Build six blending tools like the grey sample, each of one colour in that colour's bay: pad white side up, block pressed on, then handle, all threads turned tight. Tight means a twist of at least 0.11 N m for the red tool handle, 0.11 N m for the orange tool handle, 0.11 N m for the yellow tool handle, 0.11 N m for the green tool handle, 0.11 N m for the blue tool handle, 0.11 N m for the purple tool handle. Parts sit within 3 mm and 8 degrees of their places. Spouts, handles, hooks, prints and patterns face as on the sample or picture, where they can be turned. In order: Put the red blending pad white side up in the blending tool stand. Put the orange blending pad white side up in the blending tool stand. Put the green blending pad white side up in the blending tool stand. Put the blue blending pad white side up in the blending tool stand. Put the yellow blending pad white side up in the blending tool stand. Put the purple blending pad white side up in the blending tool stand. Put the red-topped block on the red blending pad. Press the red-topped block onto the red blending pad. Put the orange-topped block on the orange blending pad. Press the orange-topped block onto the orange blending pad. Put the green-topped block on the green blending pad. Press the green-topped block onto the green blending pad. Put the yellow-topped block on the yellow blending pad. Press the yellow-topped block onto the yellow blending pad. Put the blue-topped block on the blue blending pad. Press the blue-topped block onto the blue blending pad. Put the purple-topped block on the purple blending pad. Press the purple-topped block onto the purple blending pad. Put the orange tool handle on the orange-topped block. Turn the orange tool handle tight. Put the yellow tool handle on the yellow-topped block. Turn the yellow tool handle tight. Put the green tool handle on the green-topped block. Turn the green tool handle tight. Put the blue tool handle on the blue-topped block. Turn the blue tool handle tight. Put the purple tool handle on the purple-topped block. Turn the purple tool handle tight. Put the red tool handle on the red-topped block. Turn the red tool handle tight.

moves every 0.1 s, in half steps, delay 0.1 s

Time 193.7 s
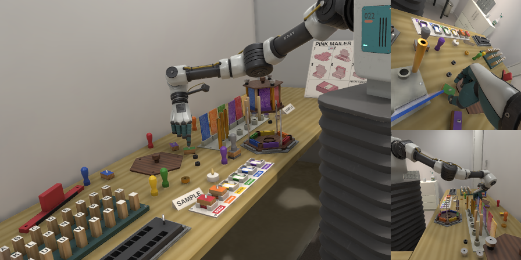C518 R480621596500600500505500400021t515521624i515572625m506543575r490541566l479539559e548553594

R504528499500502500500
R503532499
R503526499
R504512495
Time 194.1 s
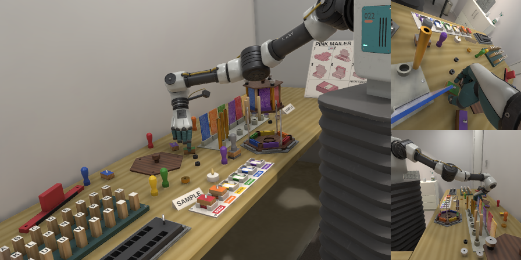C518 R480628597500600500504500400021t515521624i515572625m506543575r490541566l479539559e544555588

R506500496
hold
hold
hold
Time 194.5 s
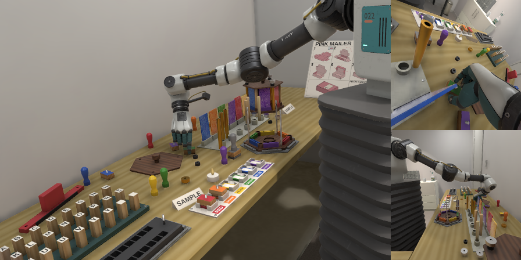C518 R480628596500600500504500400021t515521624i515572625m506543575r490541566l479539559e544555588

hold
R508492496
hold
hold
hold
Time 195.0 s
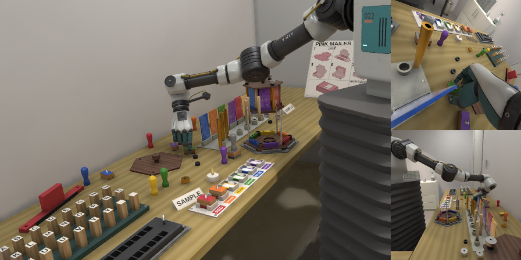C518 R481628596500600500504500400021t515521624i515572625m506543575r490541566l479539559e545555589

Rt500505500i500495500
hold
Rt500505500i500495500
Rt500504500i500495500
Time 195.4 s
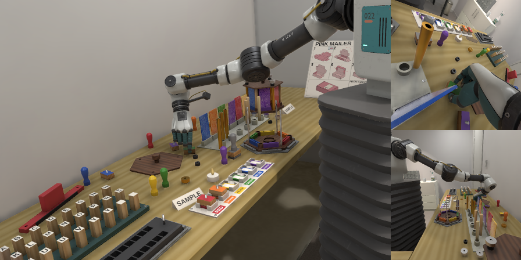C518 R481628596500600500504500400014t515526624i515568626m506543574r490541566l479539559e545555589

Rt500504500i500495500
Rt500501500i500498500
Rt501508498i501492498m500500498r500500499l500500499
Rt501515496i502484495m500500497r500500497l501500497
Rt502520494i503481493m500500497
Rt502519494m500500497r500500497l501501497
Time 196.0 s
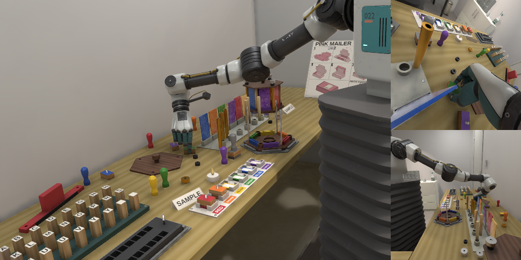C518 R481628596500600500504500400011t515528624i515565625m507543572r490541564l479539558e545555589

R506494496t502521494i503480494m500500497r500500497l501501497
Rm500500497
Rm500500497r500500497l500500498
R503490497
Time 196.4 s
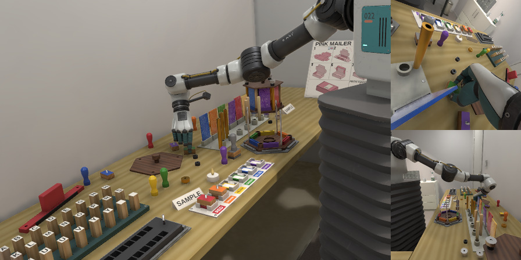C518 R481628596500600500504500400011t515528624i515565626m507544569r490540560l479540554e545555589

R504468495i504480493m500500497r500501497l500500498
R503450484501504503500
R506448460501510503500m500500497l500501498
R507460432500514500500i502480493r500501498
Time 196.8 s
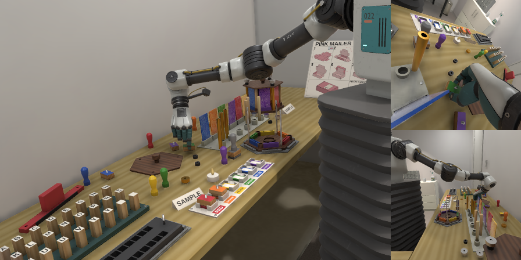C518 R480623595499600501503501400011t515529624i517565626m507544566r490541558l479540552e549554594

R510468412498518499500
R513476398498522499500m500501499r499501499l500501499
R522482391500524500500
R530486387500526500500
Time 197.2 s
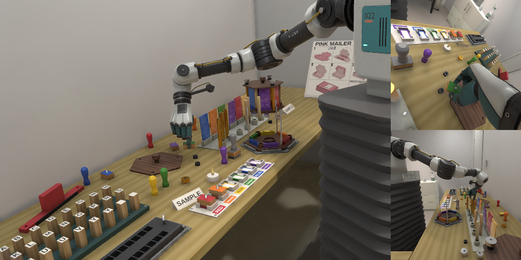C518 R482616576500600501488501401011t515528624i516565626m507544563r490542556l478541551e560548606

R541486391499528502500
R551486397497528501500
R560486403497528501500
R569486408500528500500
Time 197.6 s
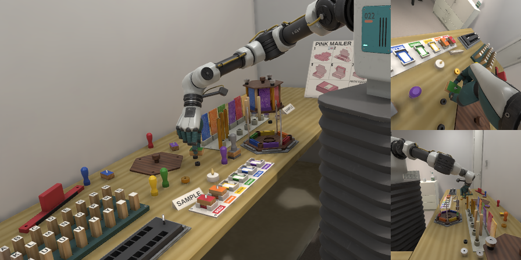C518 R491614554500600501469501405011t515528624i516565626m507545563r490542556l478542551e565539612

R575486414500526500500
R584488420498524499500
R579494433498522499500
R572504447498520499500
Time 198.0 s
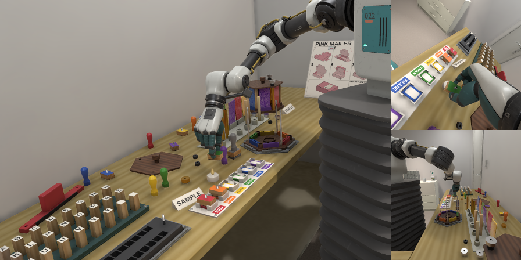C518 R505612538500600501454501411011t515528624i516565626m507545563r490542556l478542551e568537614

R562512456497518501500
R545524469499512502500
R523536483500506500500
R507534492
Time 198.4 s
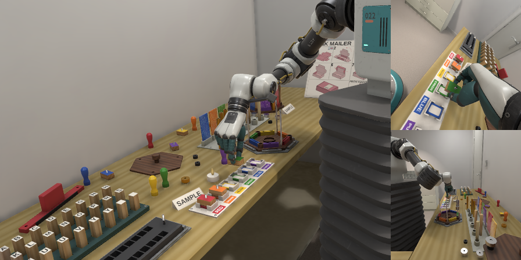C518 R519616529499600500443499418011t515528624i516565626m507545563r490542556l478542551e591567603

R499520497
hold
R499500497
hold
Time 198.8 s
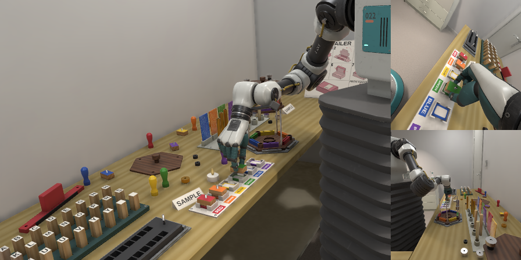C518 R519620529500600500443500418011t515528624i516565626m507545563r490542556l478542551e593570601

hold
hold
hold
R499500497
R496502499
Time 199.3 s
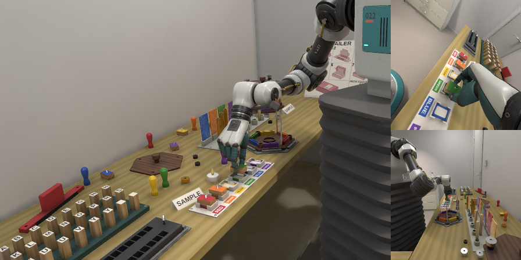C518 R519620529500600500443500418011t515528624i516565626m507545563r490542556l478542551e593571600

R495502496
hold
R499498497
R501496498502500501500t503520493r500501500
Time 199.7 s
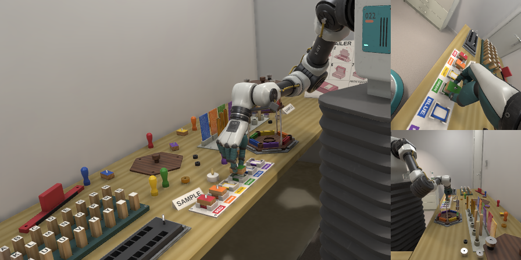C518 R519621529500600500443500418011t515528624i516565626m507545563r490542556l478542551e593572600

R501498498
R499502496500502500500
R499508497500504500500
R499512497500504500500
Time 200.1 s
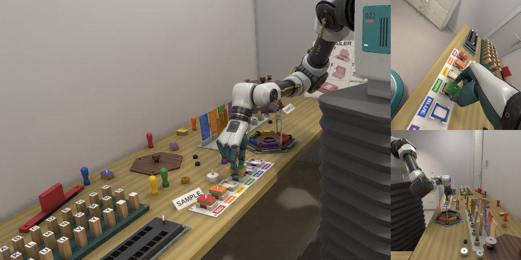C518 R519621529500600500442500418011t515528624i516565626m507545563r490543556l478542551e594572599

R501512496
R501512496
R499510497
R499506497
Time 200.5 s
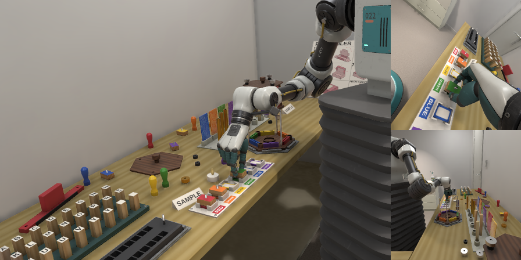C518 R519624529500600500441500419011t515528624i516565626m507545563r490543556l478542551e596575596

hold
hold
hold
R499498497500502500500t501510497i501490497
R499498497500504500500t499500500i500499500
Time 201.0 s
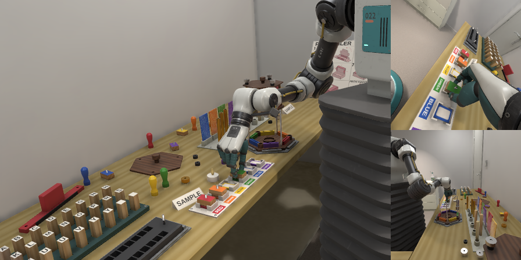C518 R519625529500600500441500419011t515528624i516565626m507545563r490543556l478542551e597576595

R501496498t500498500i500502500
R501494498t500496500i500504500
R499490497t500496500i500505500m500499503r500499502l500499501
R499486497500498500500m500500506r500500504l501498505
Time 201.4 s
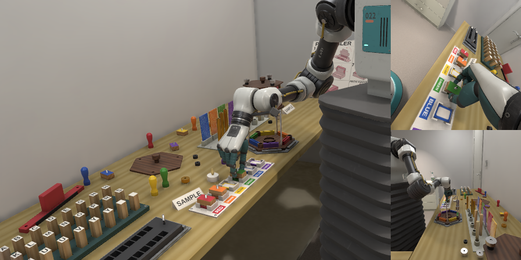C518 R519624529500600500440500420017t515524624i515569626m507544564r490543556l478541551e597576596

R499482497t500499500m500499507r500499504l500499504
R501484498m499500506r500498506l501498504
R501488498m499500505r500498505l501499504
Rm500500502r500499504l501500504
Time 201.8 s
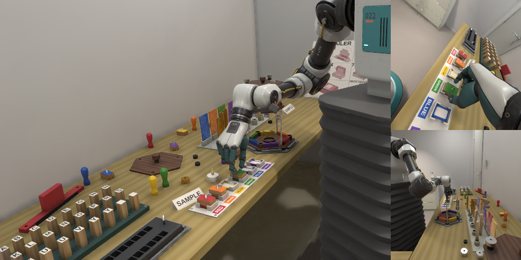C518 R519621529500600500440500420019t515523624i515571626m506543571r490541562l478539556e595573598

Ri499499499m500500502
Rr500500502l500500502
Rt501505500i500493500
Rt501511500i501489500m500500501
Rt500504500i500495500
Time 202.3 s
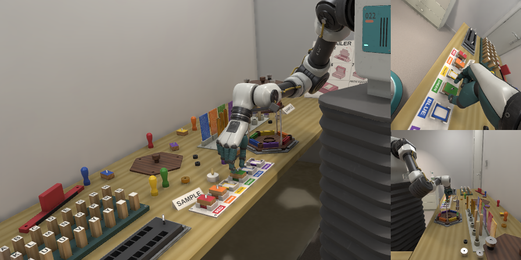C518 R519621529500600500440500420015t515525624i515568626m506543574r490540566l479539560e594573599

Rt500507499i500494498m500500499r500500499l500500499
Rt500503500i500497500m500501500r500499500l501500500
Rr500499500
Rt500502501m500500501r500500501
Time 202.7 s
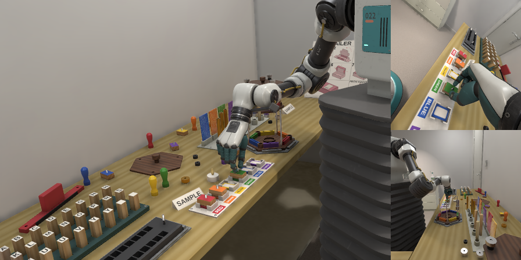C518 R519621529500600500440500420004t515533624i516560625m506544574r490540566l479539559e594573599

R499500497t500506498i501494498m500499500r500501499l500500499
R499504497t499500500i500499500r500501500l500501500
R499508497t499500500
R501512498t500498501l500500501
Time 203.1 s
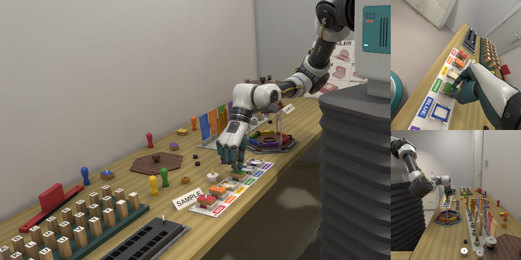C518 R519622529500600500440500420000t515536624i516557625m506543574r490540566l479539559e595574598

R501516498
R501520498503498499500i499504501
R500526500
R501528503i499506502
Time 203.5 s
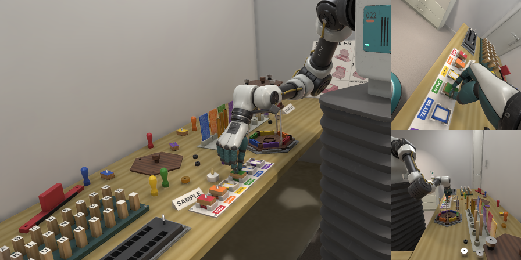C518 R518622528498600500441499419001t515532625i516555624m506543574r490541566l479539560e595575596

R503530503t501503500i499508503
R503532503t501504500i499509503
Ri498510503
Rt500506499i498511503
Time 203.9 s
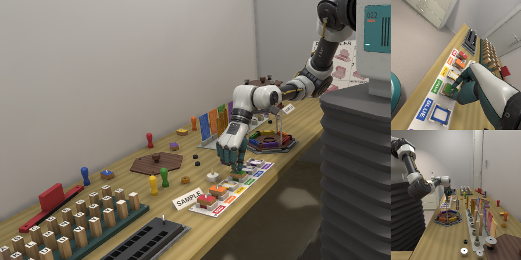C518 R518622528498600500441499419002t515532625i516554624m506543574r490541566l479539560e595576595

Ri498512503
Rt501506498i498513503
R503530503t501501498i497520503
R503516503i497521503
R503500503t501500499i497523504
R502486501503502497500t501499500i497523504
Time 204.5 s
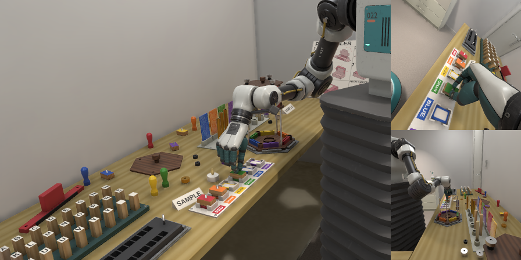C518 R518622529499600500441499419002t515533623i516558624m506543574r490541566l479539560e595574597

R501476498t500497501i499510501
R501470496i501492499
R501476496i501488498
R501486496t500499500i501490498
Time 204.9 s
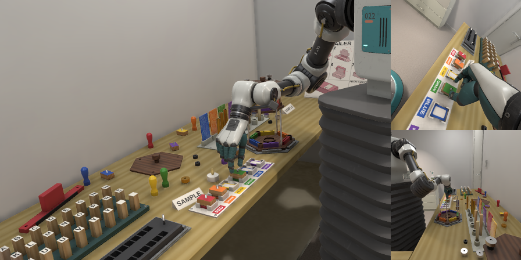C518 R518618529500600501441501420012t515530624i514572627m506543574r490541566l479539560e592571600

Ri500495499m500501501
R499498497
Ri500499500
R494498498t500492500i500506500
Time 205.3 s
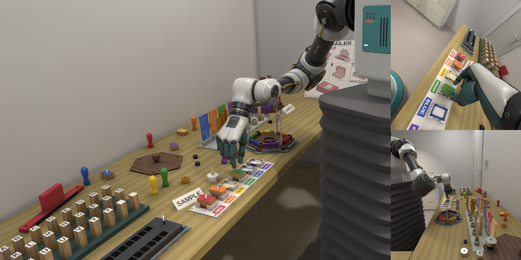C518 R519617529500600501441501420009t515530624i515565625m506544574r490541566l479539560e592570601

R471498504501506498500t500484500i500515500
R443496511500512500500
R415494518500518500500
R400494524500522500500
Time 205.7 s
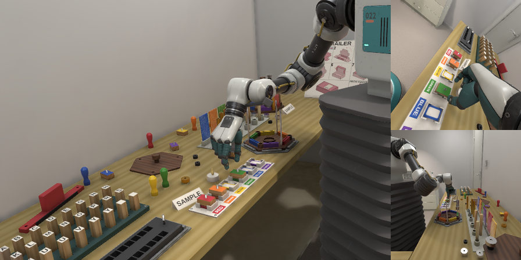C518 R511617531500600501436501423030t515516624i515578625m506544575r490541566l479539560e585570600

R394494528500524500500
R395494533502524501500
R395492537501526503500
R398490542499528502500
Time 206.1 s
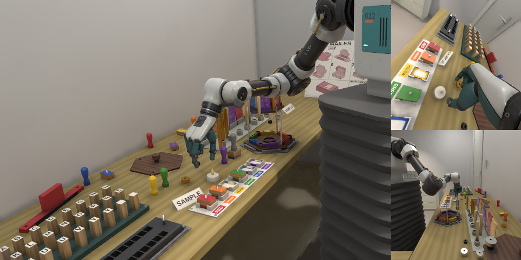C518 R488616538501600501424502435033t515514624i515580625m506544575r490541566l479539560e573574592

R402490548499530502500
R405490553501532503500
R410492561502534501500
R417492566502534501500
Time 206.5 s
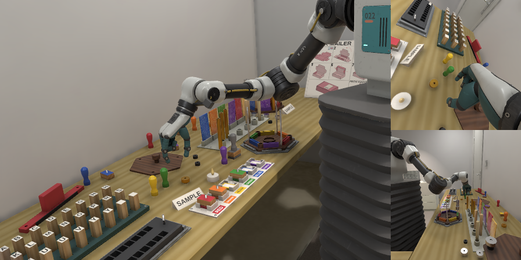C518 R468614549501600500411501453033t515514624i515580625m506544575r490541566l479539560e562574586

R424490575501536503500
R432490582501538503500
R444490592502538501500
R456490599502540501500
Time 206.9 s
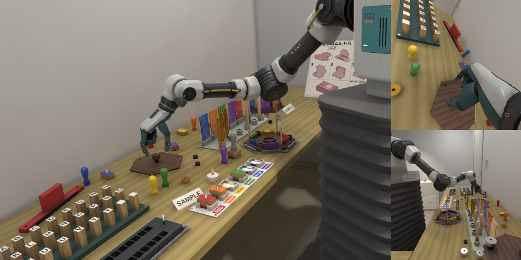C518 R452613565501600499402501478033t515514624i515580625m506544575r490541566l479539560e553570582

R471488606501540503500
R483488607501538503500
R498488607502536501500
R510488610502536501500
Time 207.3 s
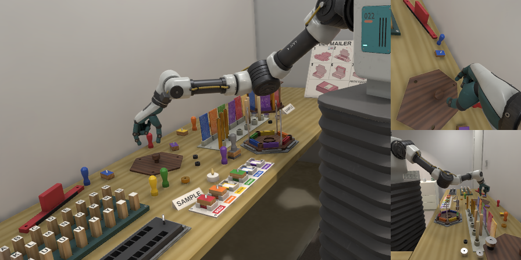C518 R446612588501600499400501506033t515514624i515580625m506544575r490541566l479539560e551564586

R520490609502536501500
R530490606502534501500
R538492603502530501500
R543494600500528500500
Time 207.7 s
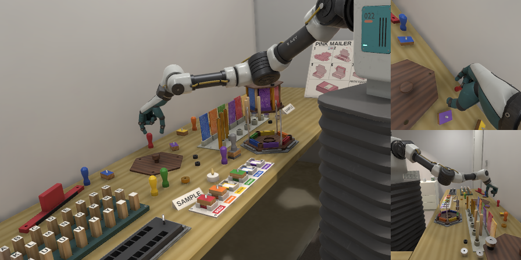C518 R449610608501600500404501528033t515514624i515580625m506544575r490541566l479539560e554559594

R548496598500528500500
R552498597500526500500
R557500595500526500500
R560502594502524501500
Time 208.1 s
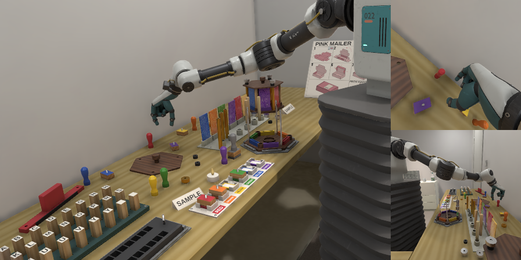C518 R460611632501600499413501549033t515514624i515580625m506544575r490541566l479539560e562546608

R561514585502522501500
R558526576500520500500
R540534548500514500500
R519538517
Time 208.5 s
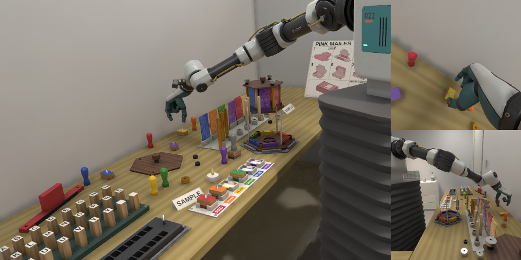C518 R471615649500600499421500562033t515514624i515580625m506544575r490541566l479539560e565541612

R507528498
R503510492
hold
hold
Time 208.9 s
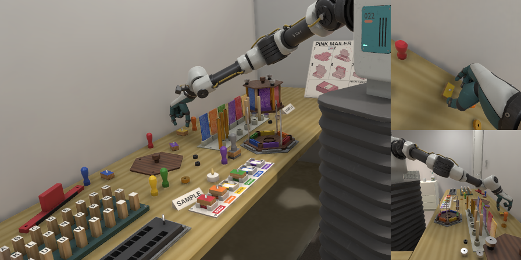C518 R472621650500600499422500563033t515514624i515580625m506544575r490541566l479539560e565546609

hold
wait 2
R506492496
R508492496
hold
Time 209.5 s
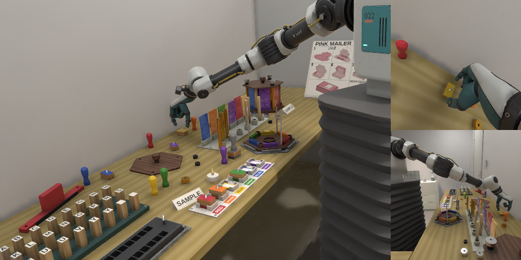C518 R472620650500600500422500563033t515514624i515580625m506544575r490541566l479539560e566545610

hold
hold
R503510499
R504526501
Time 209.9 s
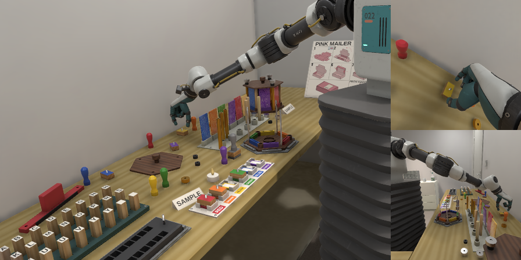C518 R473621651500600500422500563033t515514624i515580625m506544575r490541566l479539560e565547609

R503536499
R503532497503500499500
R504518495
hold
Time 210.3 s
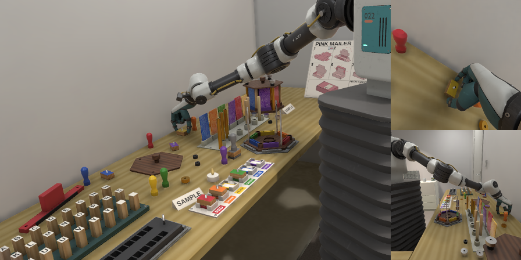C518 R473628651501600500422501563033t515514624i515580625m506544575r490541566l479539560e563554604

hold
hold
Rt500506500i500495500
hold
Ri500495500
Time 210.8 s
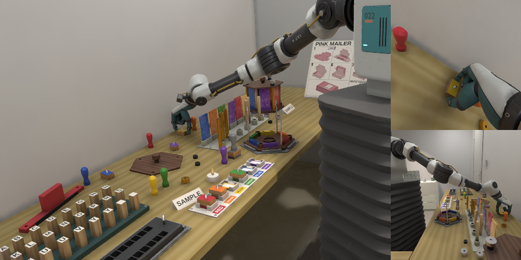C518 R473628651501600500422500563027t515518624i515576625m506544575r490541566l479539560e563555603

Rt500504500i500495500
Rt500499500i500499500
Rt500506499i501493499m500500498r500500499l500500499
R503496497t501515497i502486497m500500497r500500497l500500497
Rt501520496i502481496m500500497l501500497
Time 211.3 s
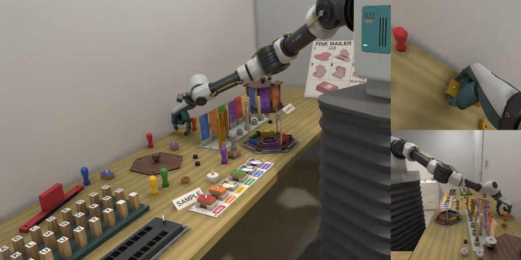C518 R473628651501600500422500563024t515519624i515573625m506544573r490541565l478539559e563555603

Rm500500497r500500497
Rt501520495i502480495m500500497r500500497l501501497
Rm500500497
Rm500500497r500500497l500500498
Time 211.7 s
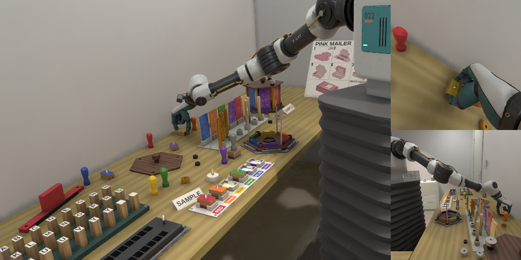C518 R473628651501600500422500563023t515520624i515573625m506544569r490541561l479540555e563555603

Rt502520496m500500497r500500497l500500498
R502482494
R501458492500498500500m500500497r500501497l500501498
R494442470500484500500
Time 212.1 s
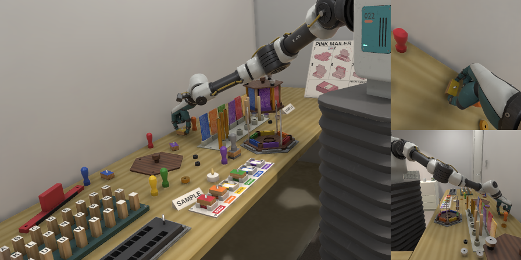C518 R472627651501600500422500563023t515520624i515573625m506544566r490540559l479540553e563554604

R484446433500462500500
R476460400500444500500m500501498r500501499l500501499
R476474388500436500500
R482480385498432499500
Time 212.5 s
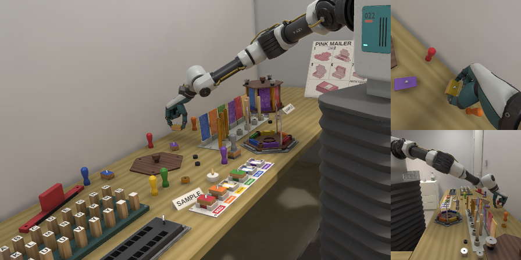C518 R468617633500600501405500531023t515520624i515573625m506545563r490542557l478541552e566539612

R488484385498430499500r499501499
R495484383499428502500
R501484386499428502500
R509486391498426499500
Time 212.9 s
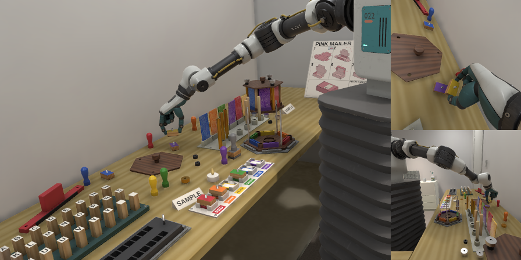C518 R465615610500600501402500481023t515520624i515573625m506545563r490543556l478542551e564534613

R517486393498426499500
R524486396498428499500
R531488401500428500500
R539488403497426501500
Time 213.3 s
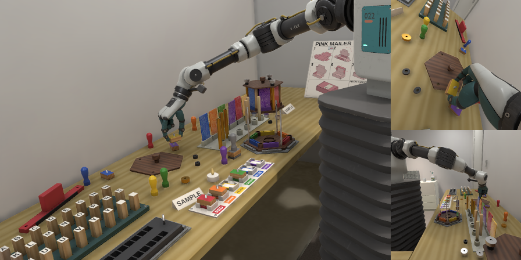C518 R470613589500600501425501434023t515520624i515573625m506545563r490543556l478542551e562537611

R545488410498428499500
R552488413498428499500
R561490413500428500500
R569490420500428500500
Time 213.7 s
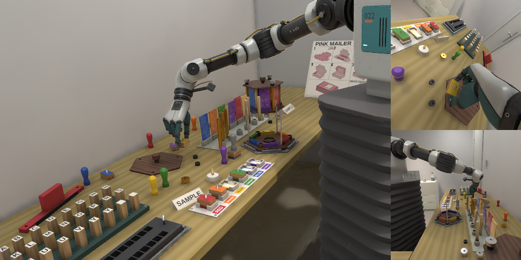C518 R480612570499600500468500405023t515520624i515573625m506545563r490543556l478542551e561542609

R576490423501428498500
R584490426499428497500
R589490430499430497500
R596490434500430500500
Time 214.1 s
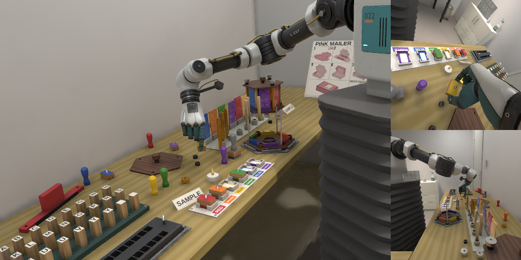C518 R494611556499600500513500401023t515520624i515573625m506545563r490543556l478542551e561546607

R598490439500432500500
R595492449501440498500
R583494457501450498500
R559494472501466498500
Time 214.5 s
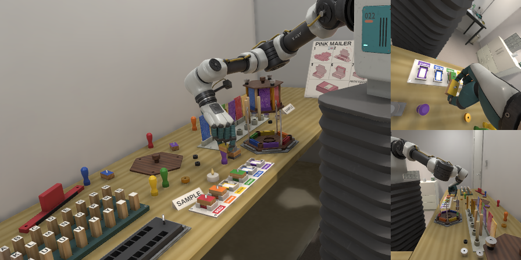C518 R516609544499600500560501420023t515520624i515573625m506545563r490543556l478542551e564553605

R526496486501484498500
hold
hold
hold
